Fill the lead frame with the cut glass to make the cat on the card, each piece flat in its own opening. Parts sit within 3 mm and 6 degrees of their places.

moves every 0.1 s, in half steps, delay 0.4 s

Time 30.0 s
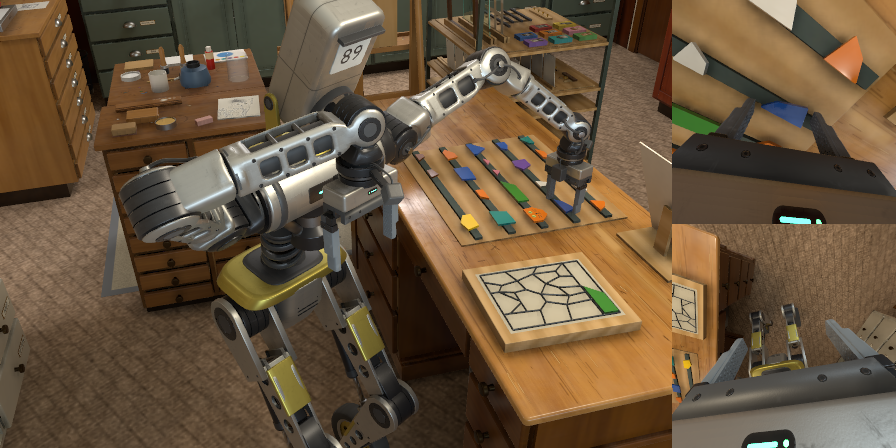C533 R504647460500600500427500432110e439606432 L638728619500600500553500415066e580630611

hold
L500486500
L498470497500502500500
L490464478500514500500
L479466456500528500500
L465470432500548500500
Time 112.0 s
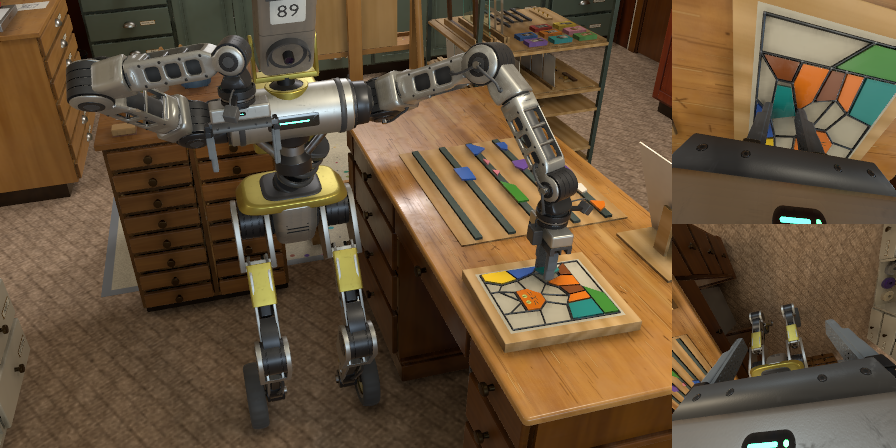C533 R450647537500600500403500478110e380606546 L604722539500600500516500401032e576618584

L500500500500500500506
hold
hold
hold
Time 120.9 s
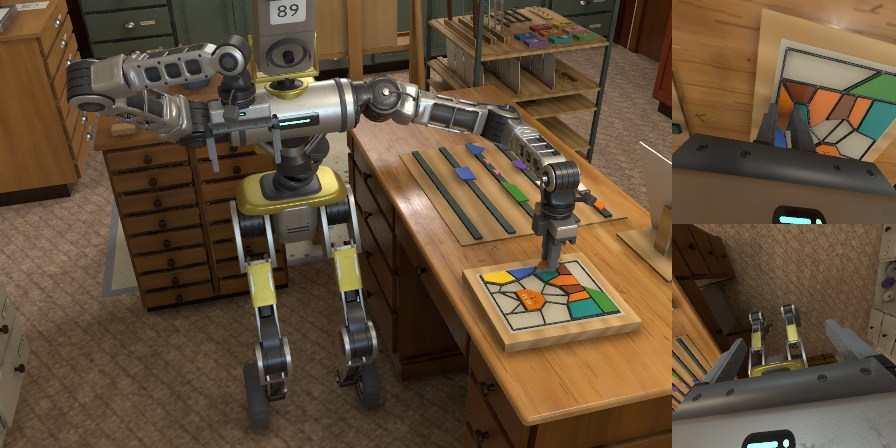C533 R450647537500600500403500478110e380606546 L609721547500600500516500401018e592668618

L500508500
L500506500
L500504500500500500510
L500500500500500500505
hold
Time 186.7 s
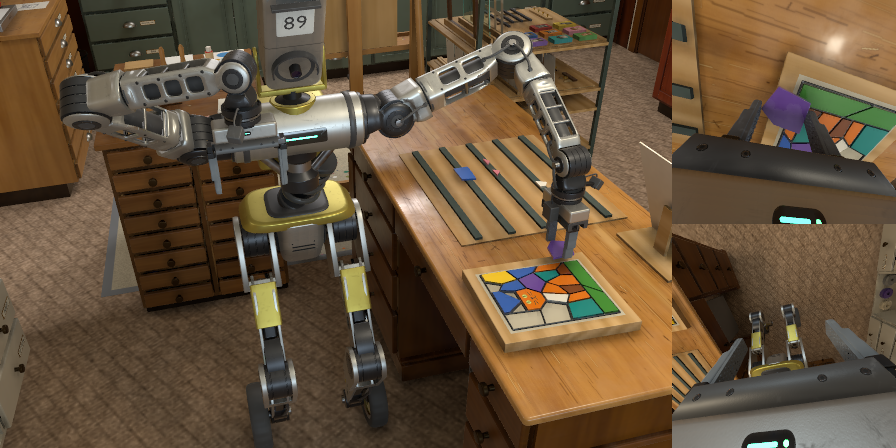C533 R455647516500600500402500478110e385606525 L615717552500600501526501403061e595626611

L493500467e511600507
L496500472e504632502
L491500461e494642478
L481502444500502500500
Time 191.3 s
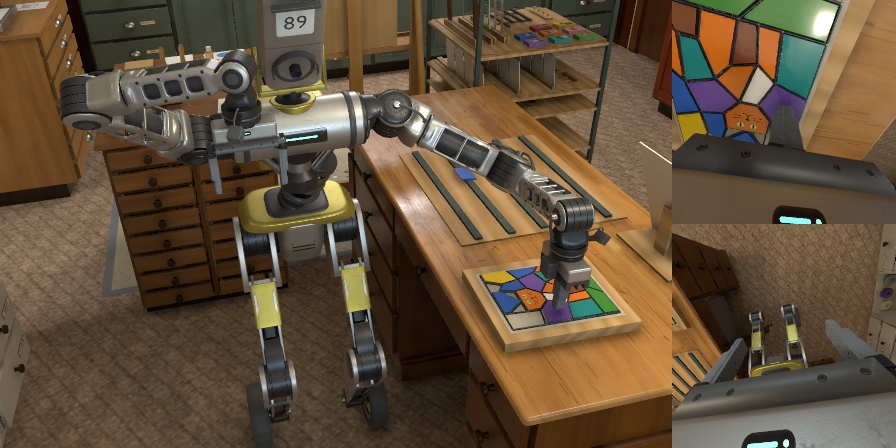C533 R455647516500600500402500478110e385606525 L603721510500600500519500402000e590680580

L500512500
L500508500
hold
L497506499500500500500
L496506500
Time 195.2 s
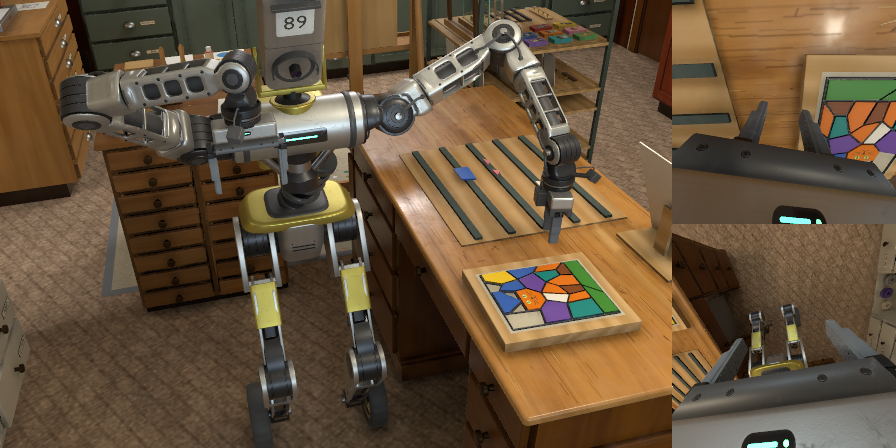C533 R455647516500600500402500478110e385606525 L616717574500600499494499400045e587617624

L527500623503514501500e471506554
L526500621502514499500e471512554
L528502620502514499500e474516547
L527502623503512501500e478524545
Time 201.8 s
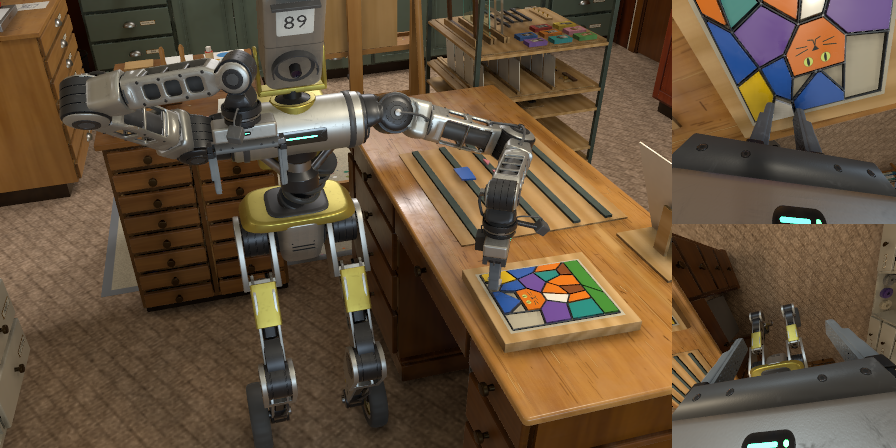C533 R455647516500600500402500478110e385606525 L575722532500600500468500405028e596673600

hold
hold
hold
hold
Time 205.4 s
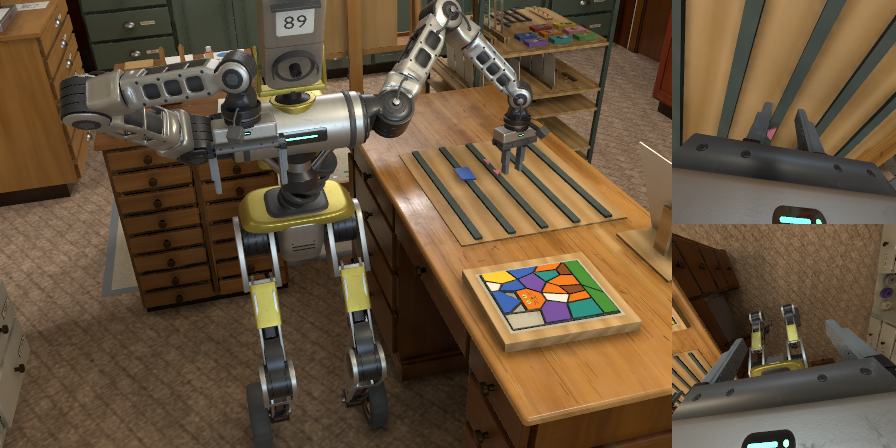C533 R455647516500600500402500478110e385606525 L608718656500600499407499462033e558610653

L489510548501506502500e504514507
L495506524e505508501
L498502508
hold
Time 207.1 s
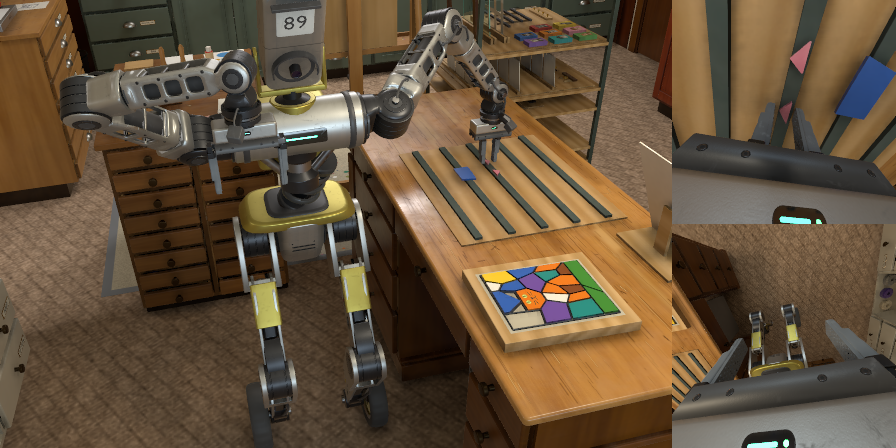C533 R455647516500600500402500478110e385606525 L602728684500600500403500478026e560620658

hold
hold
hold
hold
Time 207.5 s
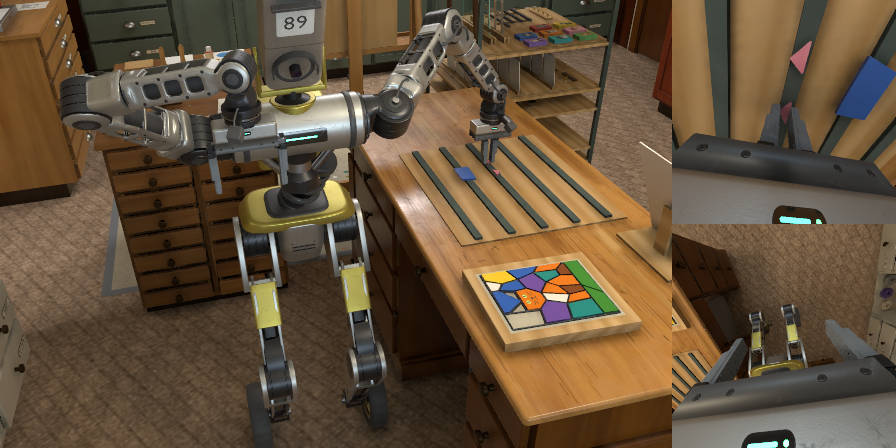C533 R455647516500600500402500478110e385606525 L602728684500600500403500478013e560620658

L500484500
L501470495
L505464476500498500500
L511466452500494500500
L519470424500490500500
L524476403500488500500
L527486387500488500500
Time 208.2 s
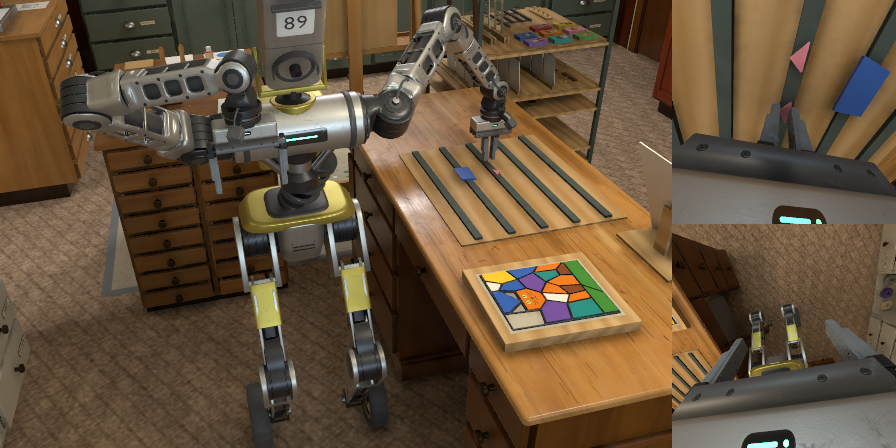C533 R455647516500600500402500478110e385606525 L602724683500600500403500477013e560615656

L529494379500486500500
L530498376497486499500
L530500376497486499500
L530500376500486500500
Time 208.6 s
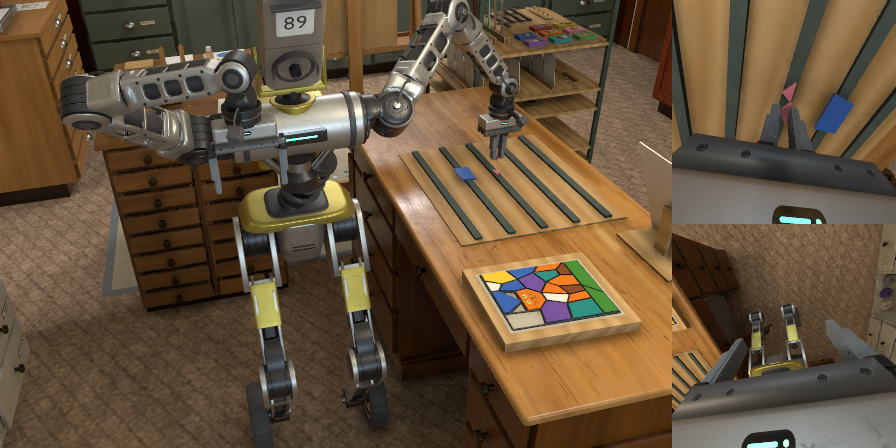C533 R455647516500600500402500478110e385606525 L606718666500600501405500470013e565606645

L530500376500486500500
L527500376497486499500
L524500375497486499500
L517500374500488500500
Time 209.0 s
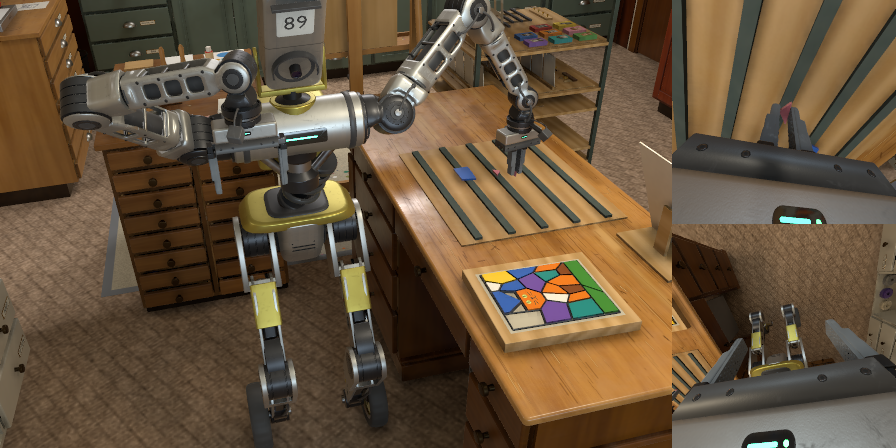C533 R455647516500600500402500478110e385606525 L613717639500600500408500460013e574602629

L510500374500488500500e516498412
L500500373499486498500
L490500372497486499500
L478500374497486499500
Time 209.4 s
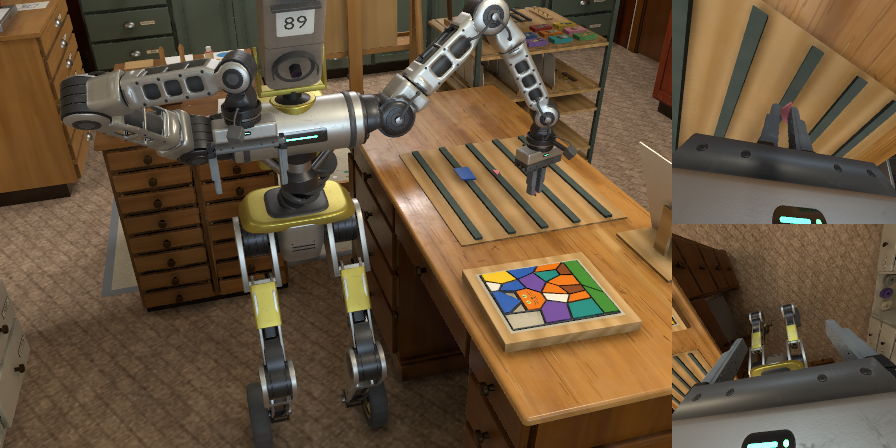C533 R455647516500600500402500478110e385606525 L619717612500600500413500451013e580602612

L472498375500486500500
L462500379500486500500
L454500381498486501500e483502443
L445500386498488501500e487502461
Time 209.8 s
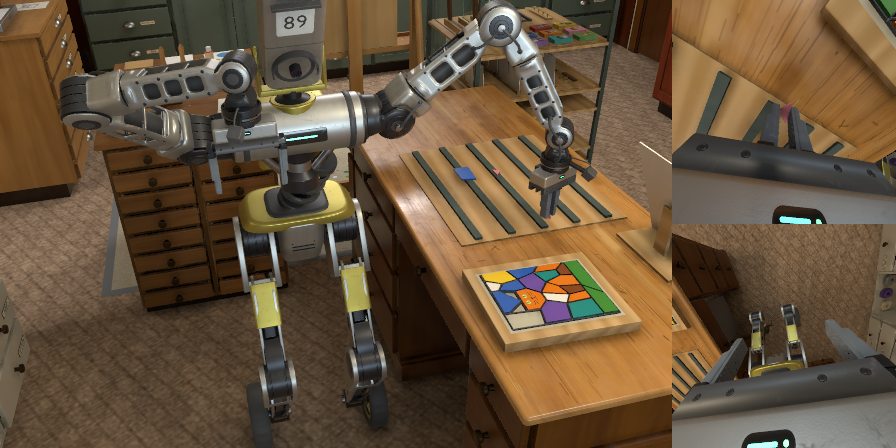C533 R455647516500600500402500478110e385606525 L618717584500600500419500442013e581601593

L438498390497486499500e485502462
L430500395499486498500e483504459
L424504401500486500500e490510462
L426510416498488501500e498516469
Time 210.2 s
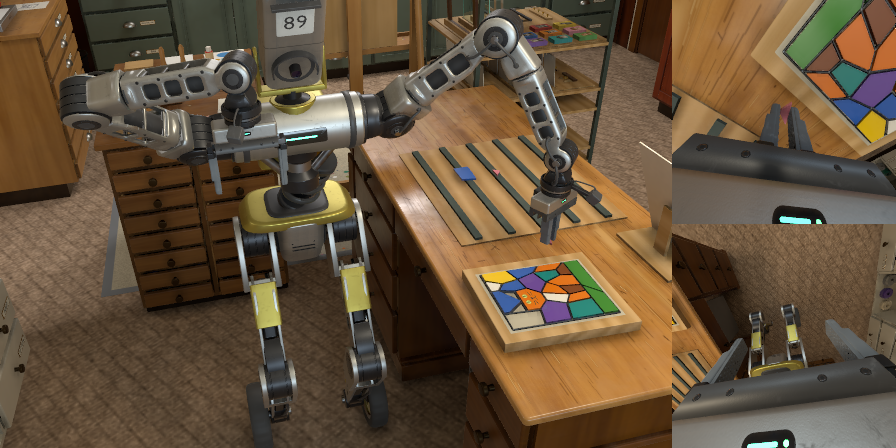C533 R455647516500600500402500478110e385606525 L610717558500600501425500434013e577602578

L432516431498490501500e503520473
L449516451498492501500e504520479
L466512469e504516486
L484506484e505510497
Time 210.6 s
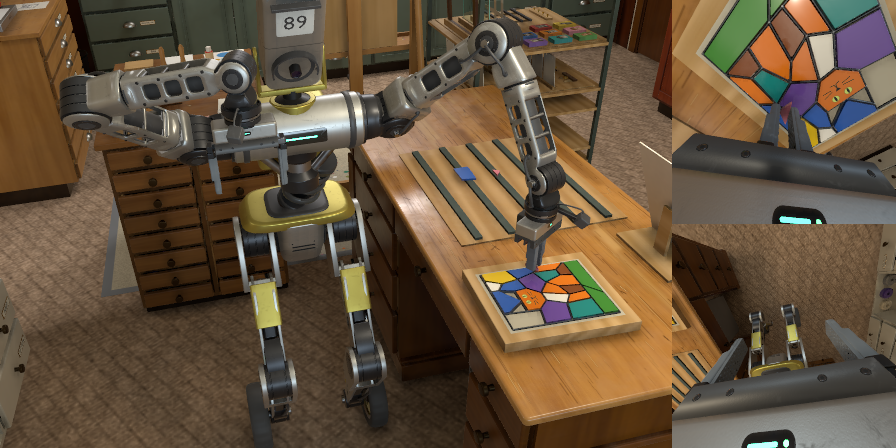C533 R455647516500600500402500478110e385606525 L594718535500600501432501427013e575604569

L495502496e506506503
Le507504505
hold
hold
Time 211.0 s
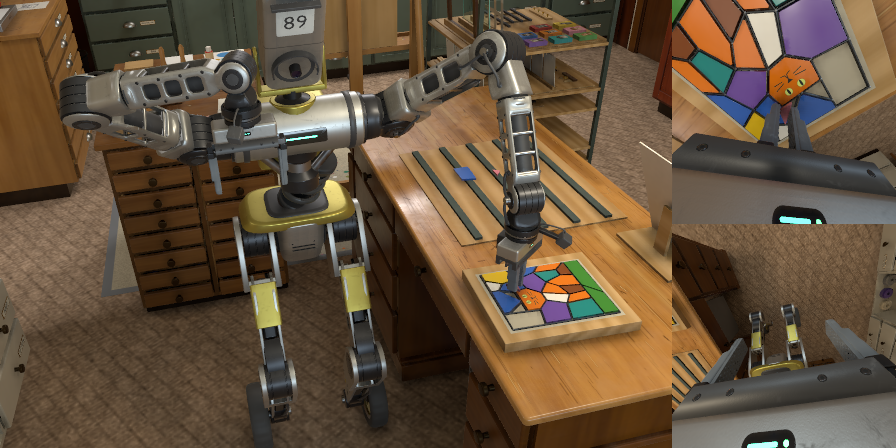C533 R455647516500600500402500478110e385606525 L584721526500600500435500424013e575607566

hold
hold
L502506499
L502510499e507510500
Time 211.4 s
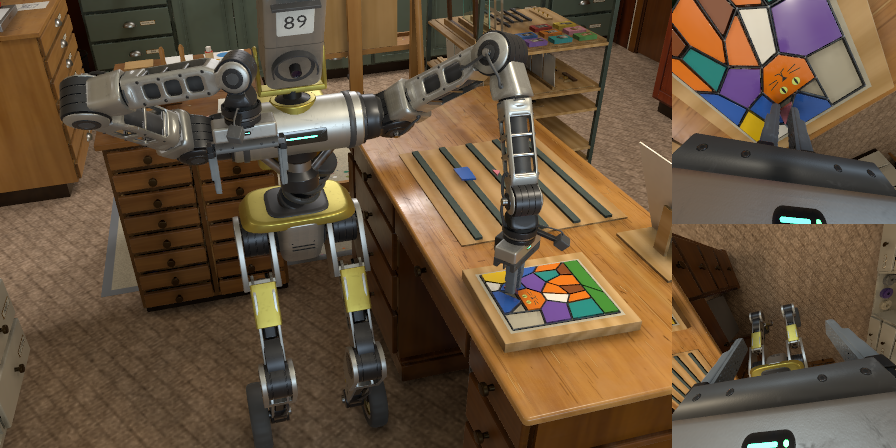C533 R455647516500600500402500478110e385606525 L584721526500600500435500424013e576607567

L502512499e511512503
L500510500e511510503
Le509508504
L501502502500500500510
L500500500500500500505
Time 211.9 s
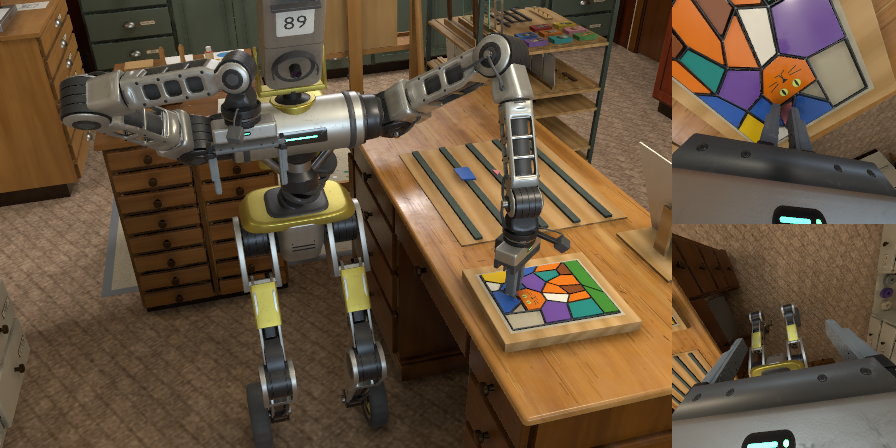C533 R455647516500600500402500478110e385606525 L585723526500600500435500424013e577609567

hold
hold
hold
hold
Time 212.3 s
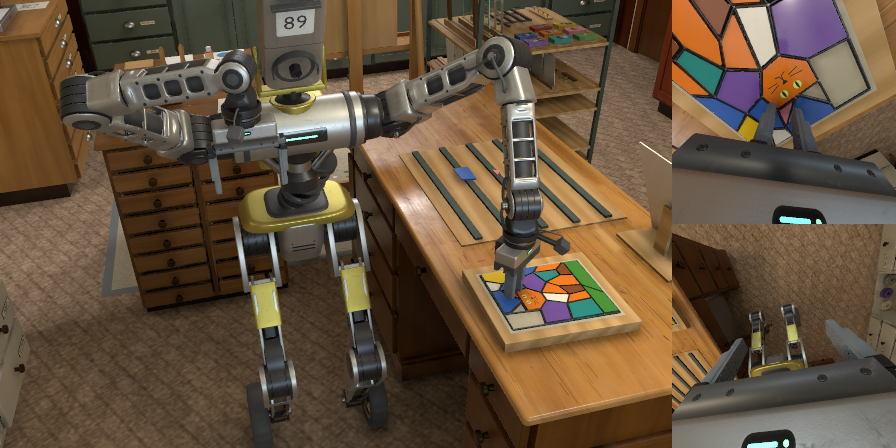C533 R455647516500600500402500478110e385606525 L585724526500600500435500424018e579610567

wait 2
L500486500e510498517
L502474503e517498534
L516474516500502500500e528502553
L536480534500506500516e532506563
L556486553500510500500e532506574
L571490570500512500500
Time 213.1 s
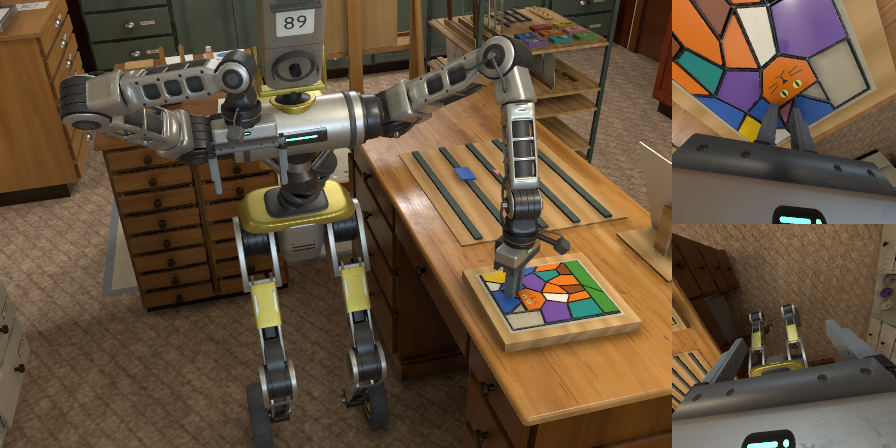C533 R455647516500600500403500478110e385606525 L585722526500600500435500424018e580610571

L575494586500512500500
L574498596502514499500
L567500604502514499500
L562500607502514499500
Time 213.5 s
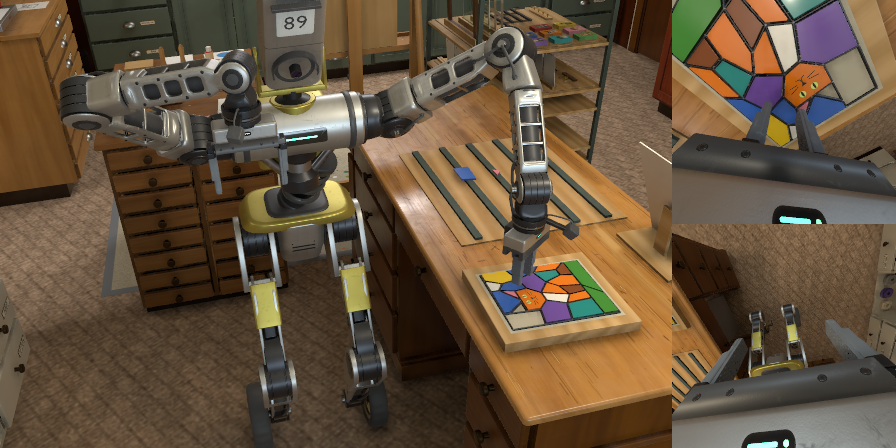C533 R455647516500600500402500478110e385606525 L594718535500600500431500428034e587611587

L554500612502514499500
L549500617502514499500
L540498620502514499500
L530498624500512500500
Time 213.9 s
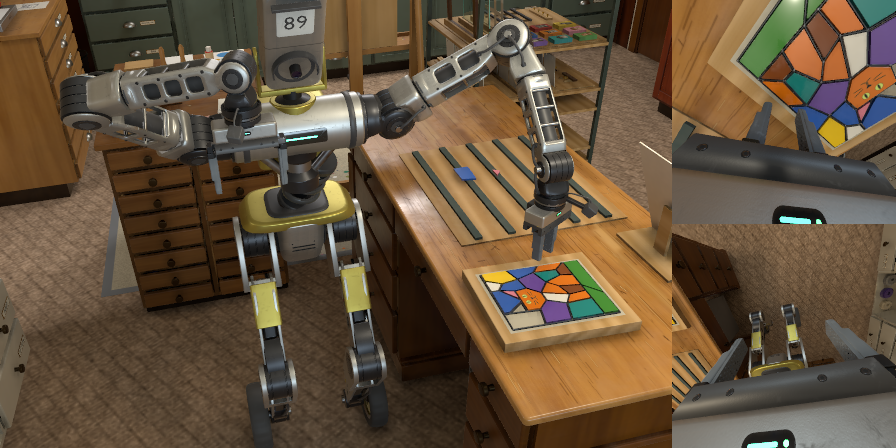C533 R455647516500600500402500478110e385606525 L609717556500600500424500435034e589612606

L521500624500512500500
L512500625502514499500
L503500625502514499500
L493498627502514499500
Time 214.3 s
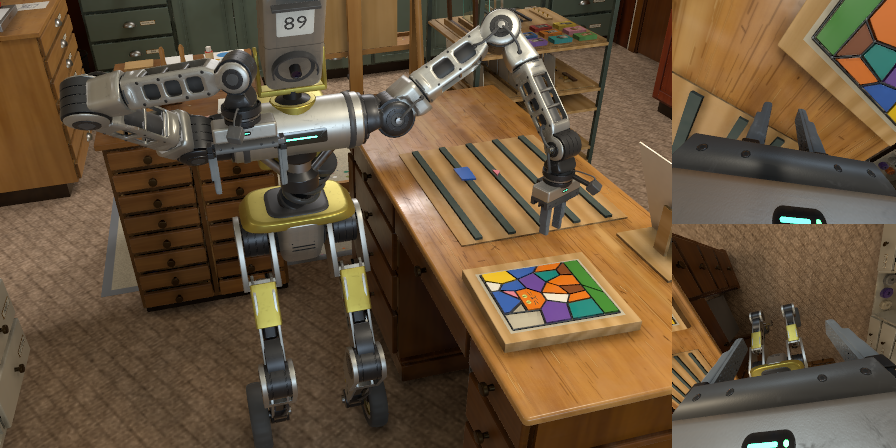C533 R455647516500600500402500478110e385606525 L618717581500600500417500444034e584610621

L484500625502514499500
L477500624501514502500
L474500622501514502500
L471500621502514499500
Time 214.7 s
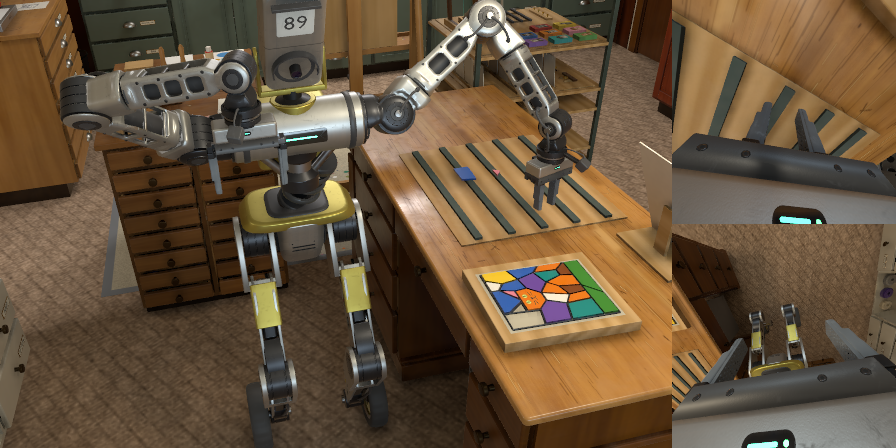C533 R455647516500600500402500478110e385606525 L620717608500600499412500452034e576608634

L468500620502514499500
L468502620501512502500e460504535
L473508608501510502500e483500515
L477512592502510499500e494502506
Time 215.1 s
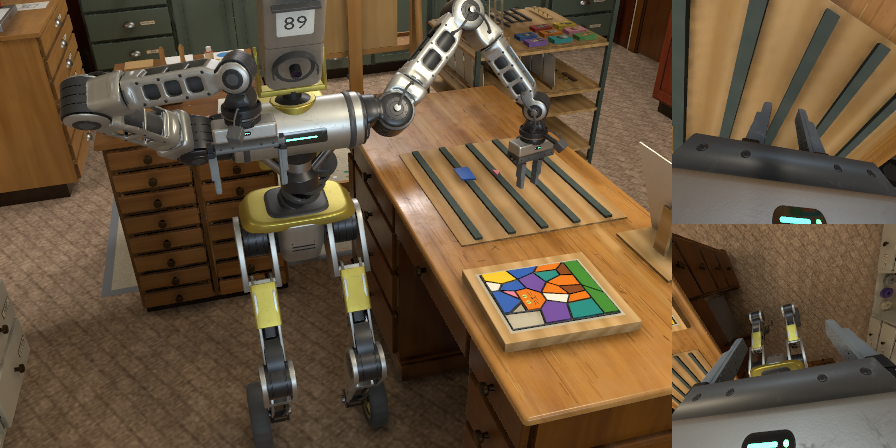C533 R455647516500600500402500478110e385606525 L614717635500600500408500462034e565609648

L484512567e500506504
L489508545500504500500e503504501
L494504522e504502500
Le502500499
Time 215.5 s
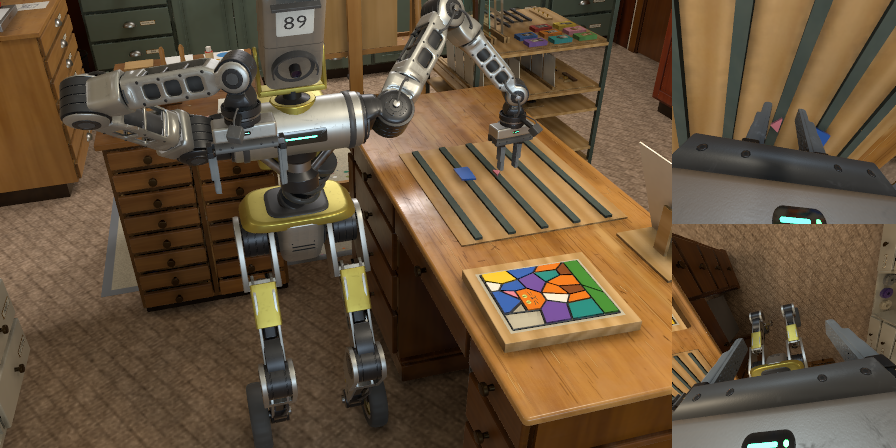C533 R455647516500600500403500478110e385606525 L607718660500600500405500470034e559610653

hold
hold
hold
hold
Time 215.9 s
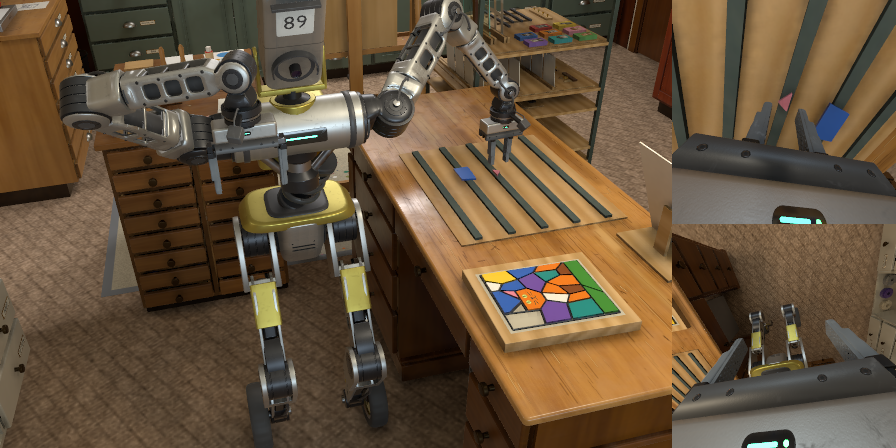C533 R455647516500600500402500478110e385606525 L605720668500600500404500472034e559611654

hold
L502500499
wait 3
L500516500500504500500
L500532500500506500500e525516495
L501538502500504500500
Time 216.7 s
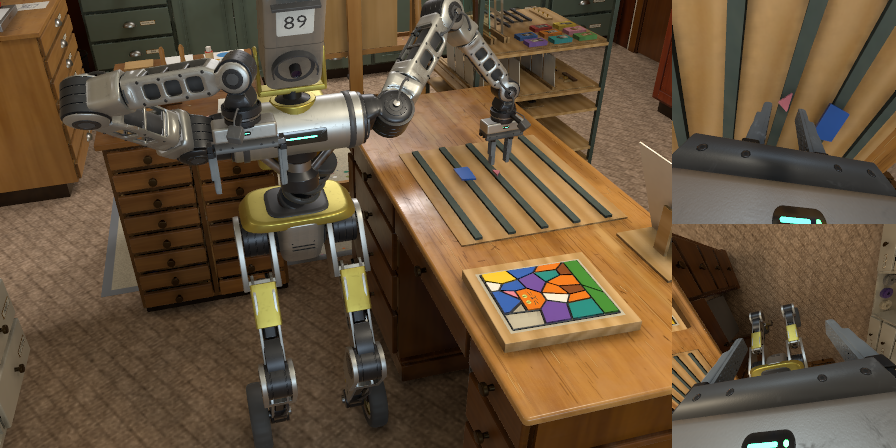C533 R455647516500600500402500478110e385606525 L605720668500600500404500472034e560611653

L501530502
L500518500
hold
L500502500
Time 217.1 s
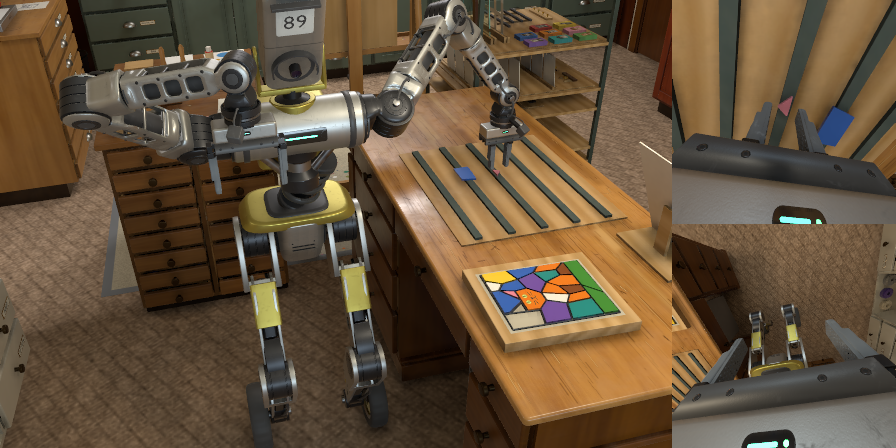C533 R455647516500600500402500478110e385606525 L606725668500600500403500475034e563614653

L500500500500502500481
hold
hold
hold
hold
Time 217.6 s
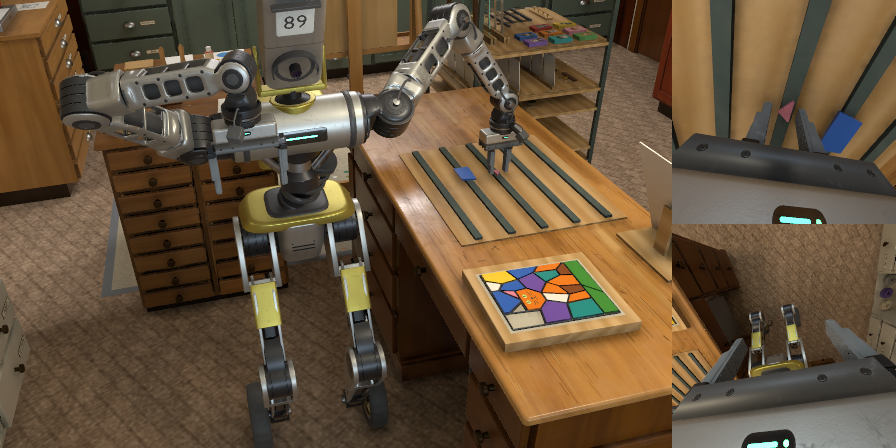C533 R455647516500600500402500478110e385606525 L606728668500600500403500475034e564615653

hold
hold
L500500500500500500497
L500500500500500500497
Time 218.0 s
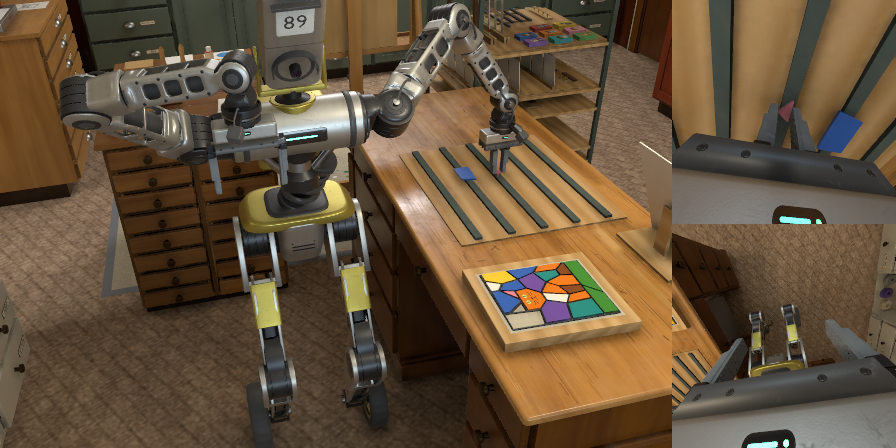C533 R455647516500600500402500478110e385606525 L606728668500600500403500476017e564615653

L500500500500500500497
L500500500500500500497
L500498500
L500486500
L500474496
L505466476500504500500
L513466451500510500500
L521470421500516500500
L525476400500520500500
L529486383500522500500
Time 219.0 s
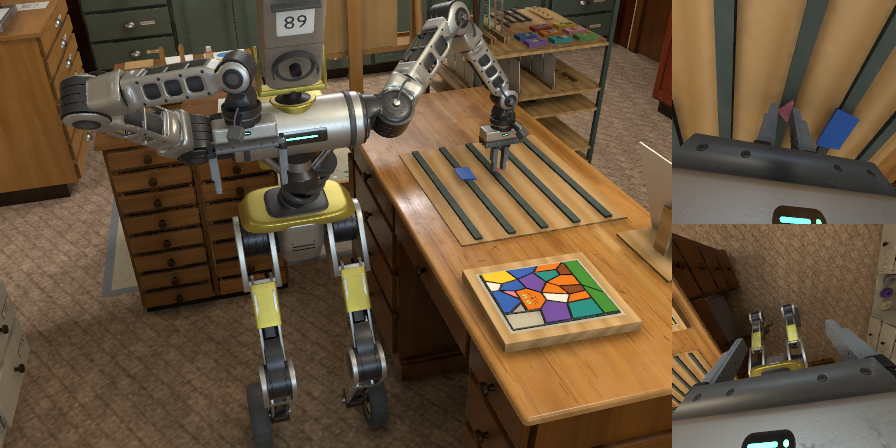C533 R455647516500600500402500478110e385606525 L606724667500600500403500476017e563612652

L531494374500524500500
L531500371500524500500
L530500372500522500500
L527500371498522501500
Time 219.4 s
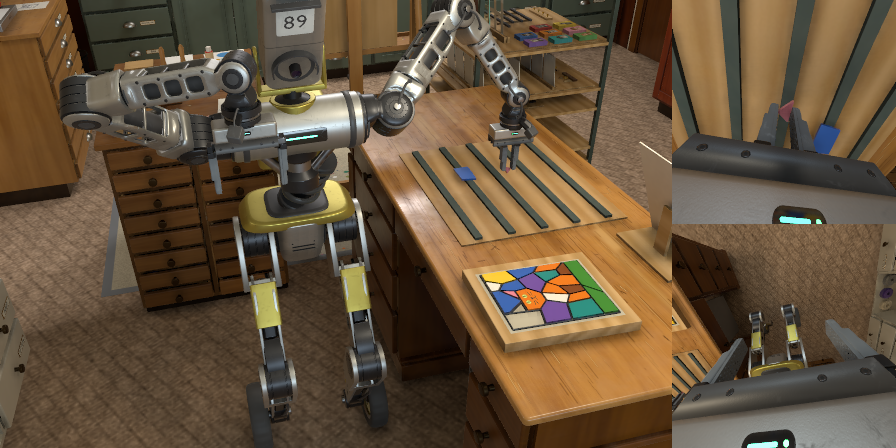C533 R455647516500600500402500478110e385606525 L611718649501600500401501489017e568605642

L520500371498522501500
L511500368500522500500
L502502367500524500500
L490502367497524499500
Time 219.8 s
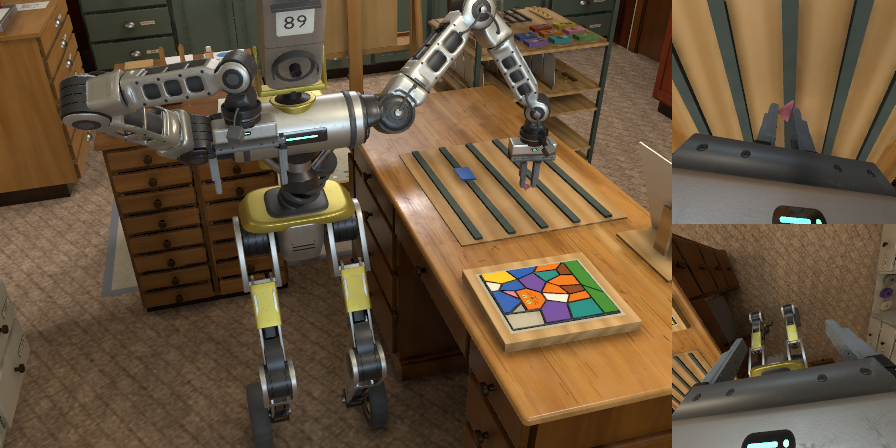C533 R455647516500600500402500478110e385606525 L618717621500600501400500506017e577604628

L482500369497522499500
L471498371498522501500
L462500372500524500500e513508430
L453500375499524498500e505504425
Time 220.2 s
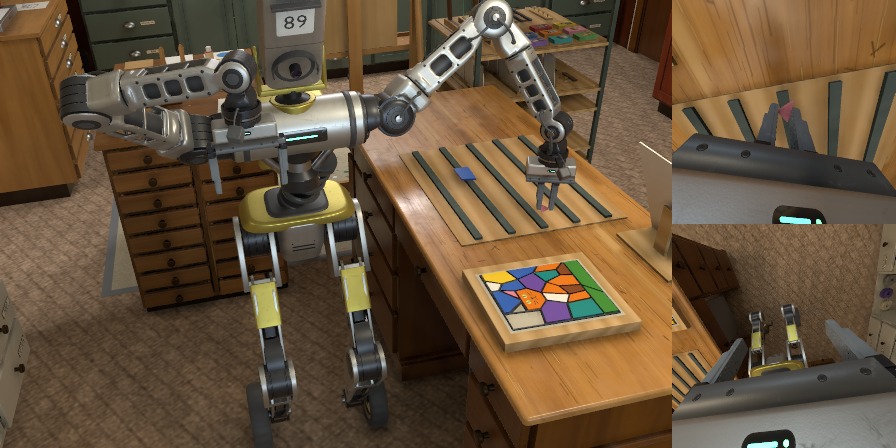C533 R455647516500600500402500478110e385606525 L619718592500600501403500523017e583606615

L444500380497522499500e501506426
L439498383498522501500e498506425
L437498384498524501500e493510421
L438500381498524501500
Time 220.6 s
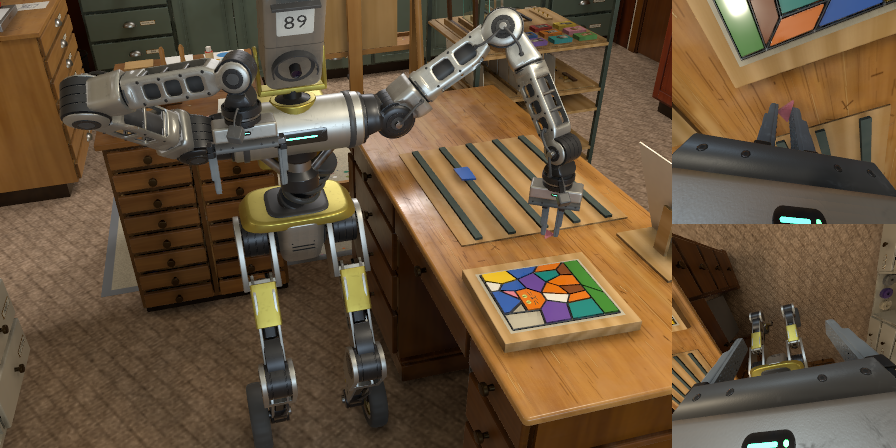C533 R455647516500600500402500478110e385606525 L613718564500600501408500540017e586607600

L437504384498522501500e496528426
L443510394497518499500e502538439
L452514410497516499500e501542446
L465514432498510501500e501538458
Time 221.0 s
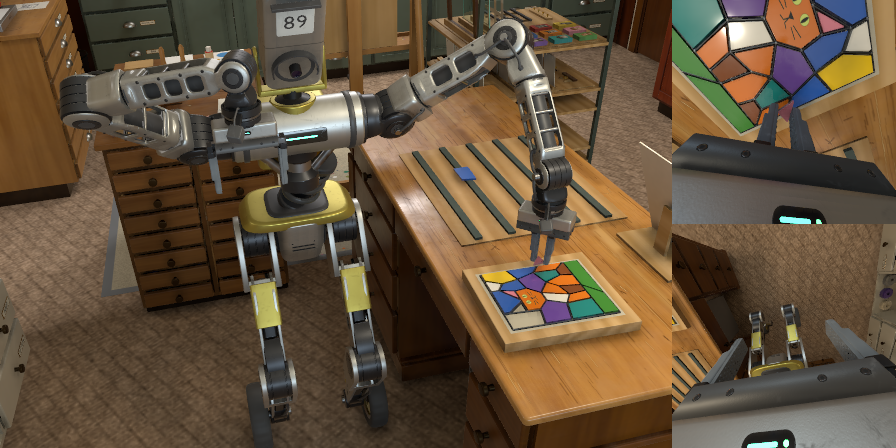C533 R455647516500600500402500478110e385606525 L600718539500600501416500555017e585610582

L477510456498504501500e499524470
L490504478
L498500492
hold
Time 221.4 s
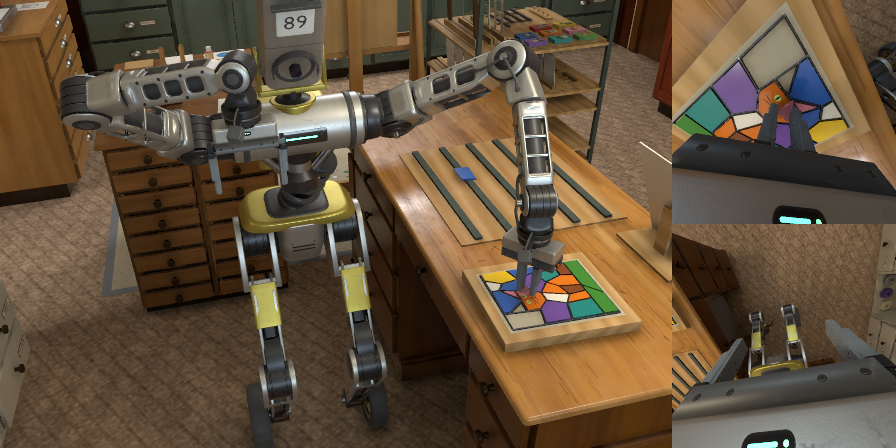C533 R455647516500600500402500478110e385606525 L588720518500600501424500565017e585618570

hold
hold
hold
hold
